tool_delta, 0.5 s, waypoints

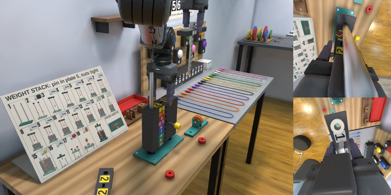R 182 155 1040, 0 100 0, -80 0 59, 47. L 52 361 837, 0 100 0, 81 0 -59, 62. Base. Camera 577, 0 40 92, 100 0 0

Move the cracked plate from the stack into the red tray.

R499500496499501499490 L500497525501501499500 B501500500
